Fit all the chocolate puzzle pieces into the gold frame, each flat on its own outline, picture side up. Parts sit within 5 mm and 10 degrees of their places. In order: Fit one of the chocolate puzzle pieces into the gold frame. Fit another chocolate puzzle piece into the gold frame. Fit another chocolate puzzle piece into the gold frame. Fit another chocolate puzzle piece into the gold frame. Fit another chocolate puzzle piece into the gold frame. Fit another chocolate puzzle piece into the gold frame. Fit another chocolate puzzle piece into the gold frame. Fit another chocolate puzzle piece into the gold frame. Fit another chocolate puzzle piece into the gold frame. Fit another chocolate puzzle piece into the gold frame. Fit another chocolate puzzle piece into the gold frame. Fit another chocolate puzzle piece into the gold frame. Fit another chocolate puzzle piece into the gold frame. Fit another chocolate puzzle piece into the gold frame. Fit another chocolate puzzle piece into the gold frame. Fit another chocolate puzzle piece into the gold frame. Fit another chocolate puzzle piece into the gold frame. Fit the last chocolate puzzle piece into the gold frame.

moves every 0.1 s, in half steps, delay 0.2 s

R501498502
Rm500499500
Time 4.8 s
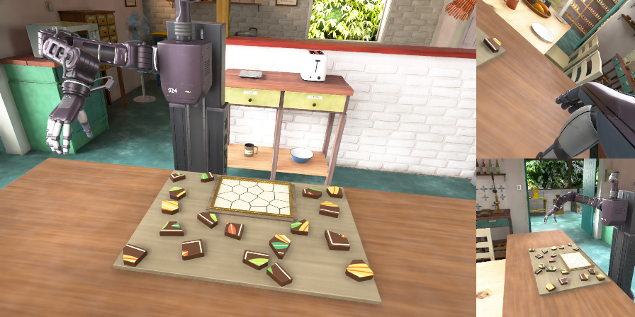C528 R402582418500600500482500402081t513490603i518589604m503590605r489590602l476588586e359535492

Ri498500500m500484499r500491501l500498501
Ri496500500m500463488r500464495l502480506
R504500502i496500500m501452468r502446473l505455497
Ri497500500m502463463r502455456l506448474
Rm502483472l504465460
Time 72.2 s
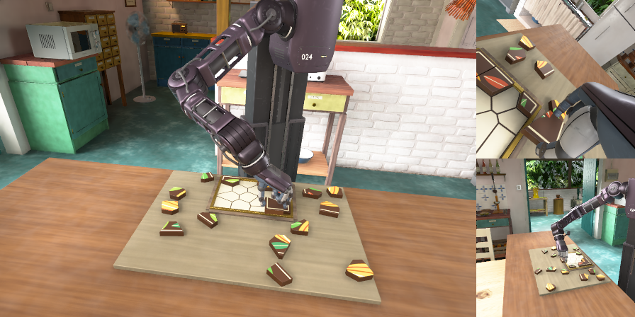C528 R525606395501600499600499492027t513512604i512564605m505538552r492535547l482535543e470551447

R408512545501504502500e448436538
R423512538
R437514531500502500500
R457512523500502500500
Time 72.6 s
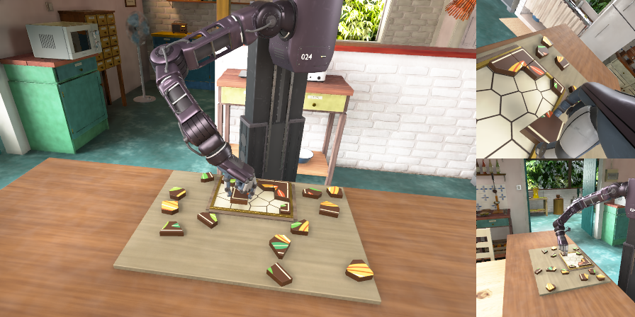C528 R505608405500600500599500489027t513512604i512564605m505538552r492535547l482535543e456539458

R473510515
R488506507
hold
R501500502
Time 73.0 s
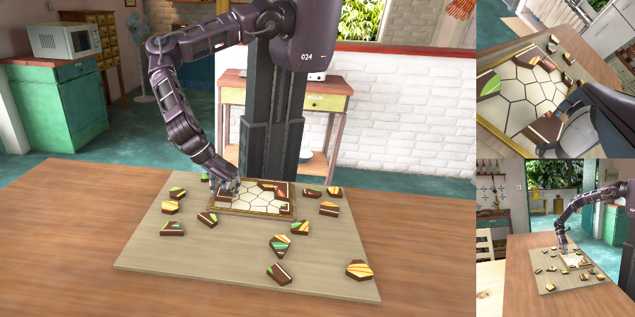C528 R497610409501600499599499488027t513512604i512564605m505538552r492535547l482535543e452533461

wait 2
Rt500512498i502487498r499501499
hold
R503500500
hold
R503500500
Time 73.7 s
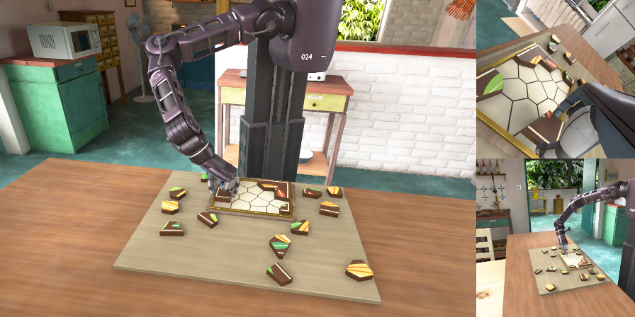C528 R496610409500600500599500488027t513512604i513564605m505538552r491536547l482535543e452532461

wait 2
R501502502500502500500
R501504502500504500500
R501508502
R503512500
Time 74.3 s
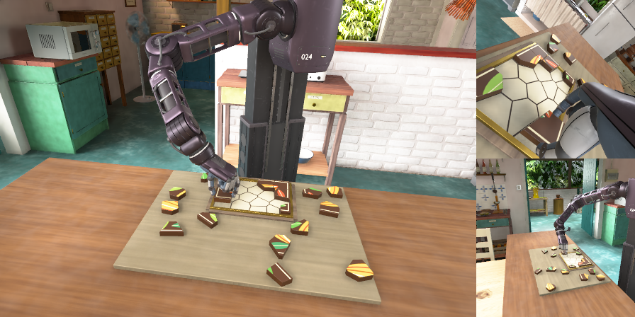C528 R497611409500600500599500488027t512512604i513564605m505538552r491536547l482535543e452533461

R503516500
R503516500
R500510500
R499506498
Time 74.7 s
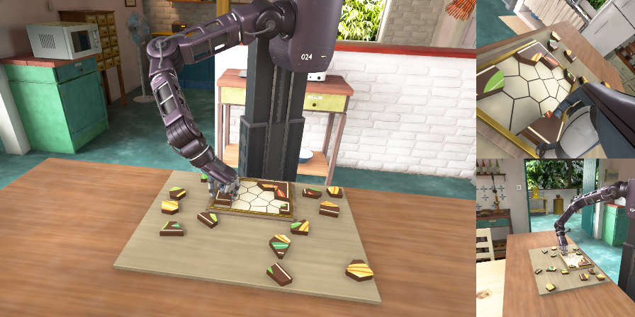C528 R497613409501600500599499487027t512512604i513564605m505538552r491536547l482535543e453535462

hold
R503502500t501510499i501491499
Rt500503500i500497500
R503500500t500499500i500501500
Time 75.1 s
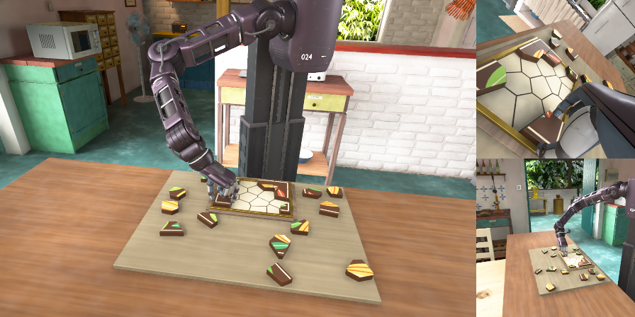C528 R496615409501600500599499487027t512512604i513564605m505538552r491536547l482535543e453537462

Rt500497500i500503500
Rt500496500i500504500
hold
Rt500498500i500503500m500499502r500500501l500500501
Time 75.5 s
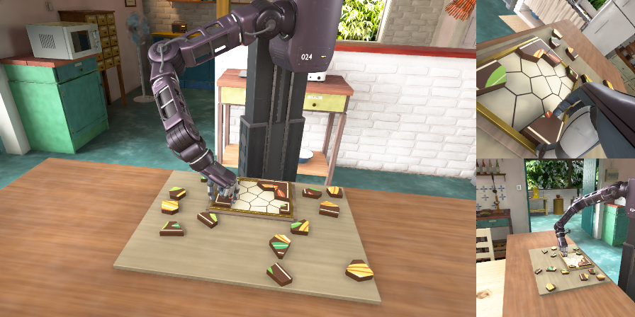C528 R496615408500600500599499487030t512510604i513566605m505538552r491536547l482535543e453537462

Rt501500500m500499505r500498505l501497503
Rt500501500r500499504l500499504
Rm500500505r500498506l501499505
Rm500500505l500500504
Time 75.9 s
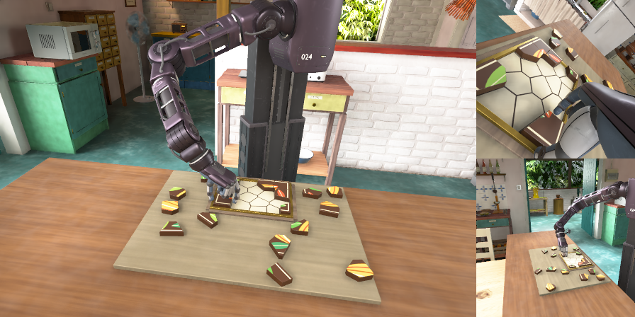C528 R496615408500600500599499487034t512507604i513570606m505537554r491536548l482535544e453537462

Rm500500505r500499504l501499503
hold
hold
R501496502l500500501
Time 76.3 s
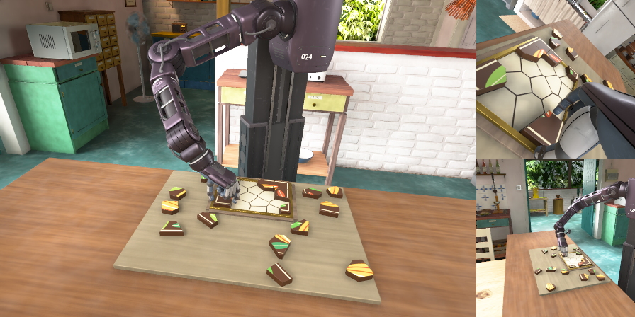C528 R496615408500600500599499487033t512508604i513570605m505537561r491534554l482533549e453537462

R501490502
R503482500
R506474498500498500500t500499500i500501500
R515468487497494500500
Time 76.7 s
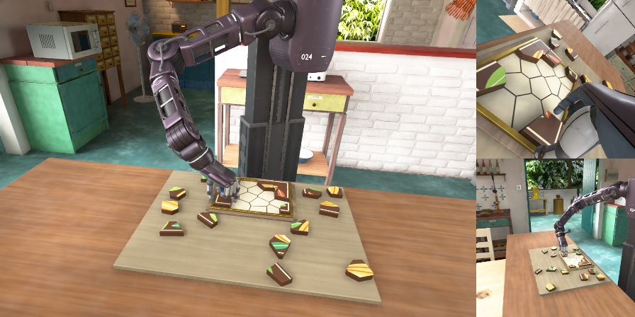C528 R496614409500600500599500487033t512508604i513570605m505537562r491534555l482533550e453536462

R528468474496488501500
R548474455490480501500
R564482439487472500500
R575492425484466500500
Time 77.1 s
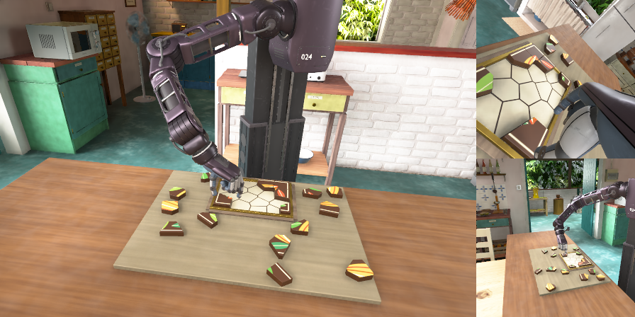C528 R500608405500600497600500492034t512508604i513571605m505537562r491534555l482533550e453534460

R584502417482464500500
R587510414480462498500
R584514417479462497500
R573516429483468496500e591522432
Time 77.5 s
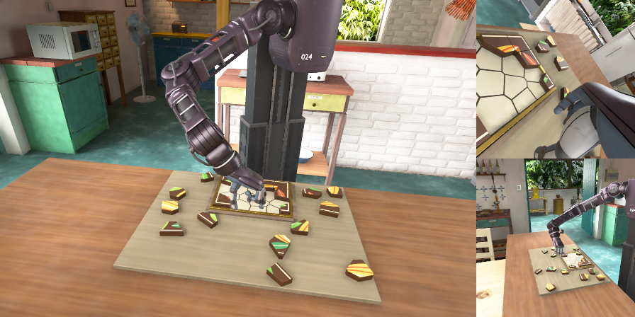C528 R514607390503599487599499515034t512508604i513571605m505537562r491534555l482533550e465547450

R559516443486474496500e575502440
R539512460490482498500
R524508475493490498500
R511504491497496500500
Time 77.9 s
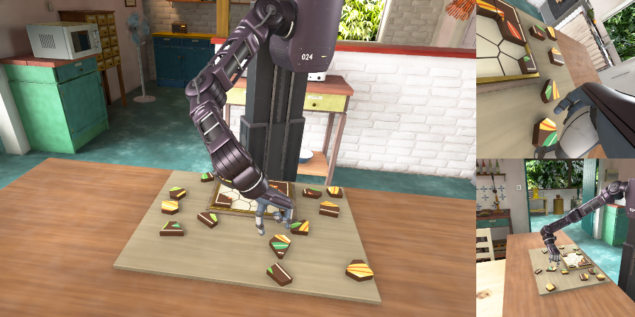C528 R528611376509597478593499536034t512508604i513571605m505537562r491534555l482533550e483553437

R504500499
hold
hold
hold
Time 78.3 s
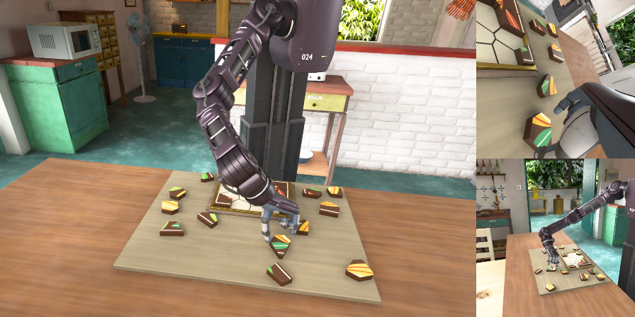C528 R530612373510597477592500539034t512508604i513571605m505537562r491534555l482533550e488553433

hold
hold
R500498503
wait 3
R503506503
R504514505
R504520505
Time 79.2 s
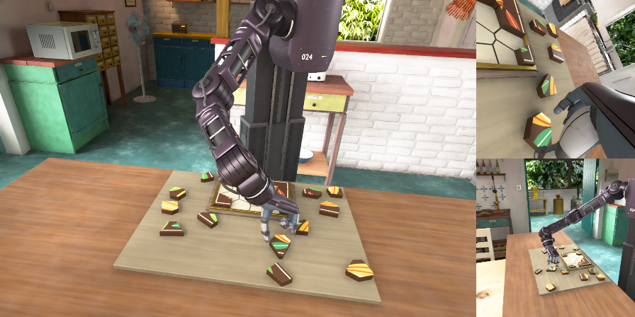C528 R530612373510597477592500539034t512508604i513571605m505537562r491534555l482533550e488553433

R503520503t500506500i500494500
R501514502i500490500
R501508502i500493500
R501502502t501500500i500498500
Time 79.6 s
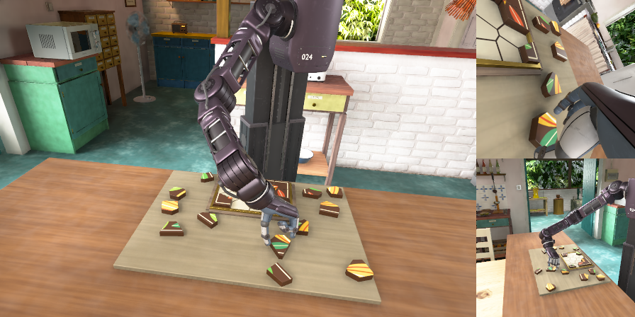C528 R530615374510597477592500539033t512508604i513570606m505537562r491534555l482533550e490554433

Rt500504500i500497499
Rt501509499i501492498m500500498r500500498l501500498
Rt501513498i501488498m500500497
Rr500500497
Rt501513498i501488498m500500497l501500498
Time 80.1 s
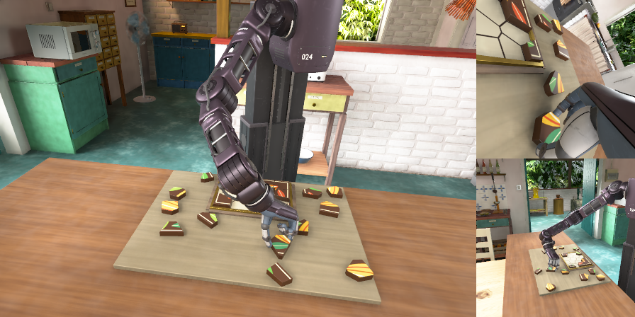C528 R530616374510597477592500539026t512512604i513564605m505537561r491534554l482533549e490554433

Rr500500498
R501496502m500500497r500500498l501500498
R501492502r500500498l500500498
R500484503
R500474503499502498500m500500498r500500498l500500498
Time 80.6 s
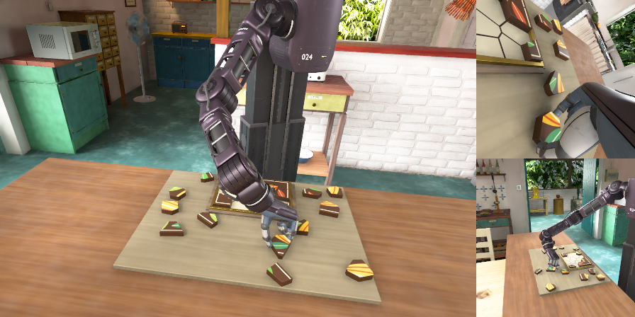C528 R530616374510597477592500539025t513513604i512564605m505537558r492534552l483533547e490554433

R496466511499508498500
R491462520500518500500
R478466536500536500500m500500498r500501498l500501499
R469472554500552500500
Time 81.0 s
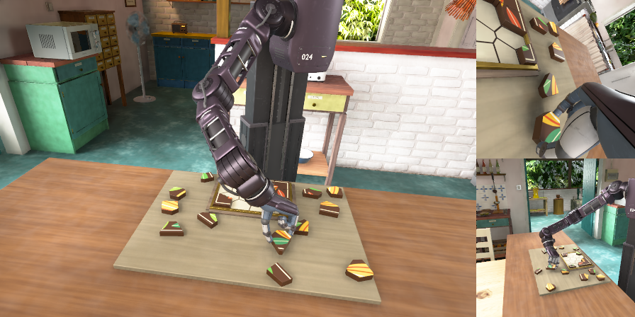C528 R530612374510596476593499537025t513513604i512564605m505537555r492533549l482533545e487553434

R459482570500566500500e389458579
R454490580500578500500e393436578
R455498587502582499500e412440579
R459500586500580497500e435466585
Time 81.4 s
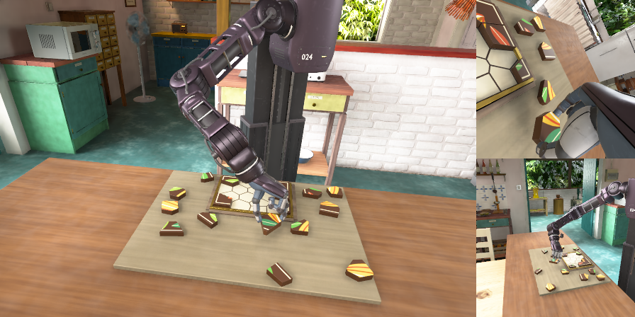C528 R523607383501596474600501505025t513513604i512564605m505537553r492534548l482534544e469549447

R464504582500578497500e459500594
R460508580500580497500e479538616
R454512582502584499500e503570638
R450516575501580502500t500512498m500501499r500501499l500501499
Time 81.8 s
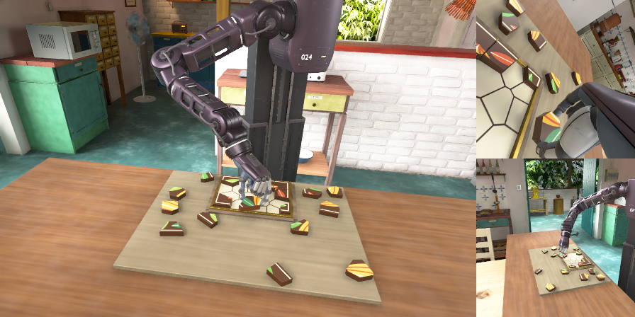C528 R514607399488597477589500453025t513513604i512564605m505537553r492534548l482534544e455542463

R456516563501568502500
R469516547501550502500
R483514530501532502500
R493510514501516502500
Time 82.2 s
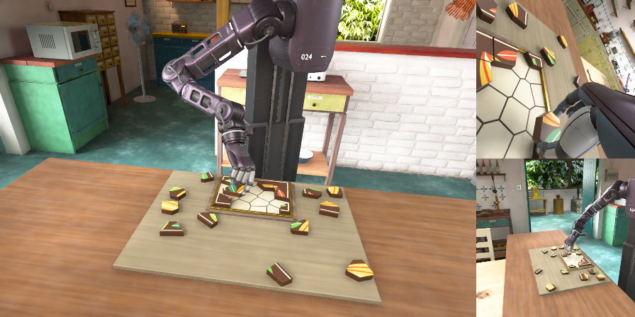C528 R505608414479597485554499416026t513513604i512564605m505538552r492535547l482534543e457555488

R499506506
hold
R503502500501500502500
R503500500
